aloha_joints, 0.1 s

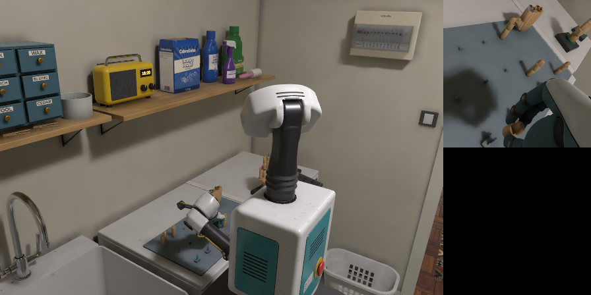R joints 10 7 104 -28 -98 61, 423 -359 933, 0 0 -100, 36 -93 0, 9, tips 15 33 124, 24 58 125, 6 56 125, -10 43 56, -22 42 51. Torso joints 430. Base. Camera -276 630 1761, 52 -78 -35, -83 -56 3
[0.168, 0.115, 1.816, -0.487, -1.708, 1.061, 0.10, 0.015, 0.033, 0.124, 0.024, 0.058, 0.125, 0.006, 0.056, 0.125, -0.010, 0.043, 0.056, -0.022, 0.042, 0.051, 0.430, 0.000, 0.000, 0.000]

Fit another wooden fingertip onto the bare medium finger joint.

[0.176, 0.130, 1.849, -0.394, -1.619, 0.861, 0.00, 0.016, 0.045, 0.120, 0.023, 0.051, 0.122, 0.006, 0.050, 0.123, -0.011, 0.042, 0.056, -0.022, 0.042, 0.050, 0.430, 0.000, 0.000, 0.000]
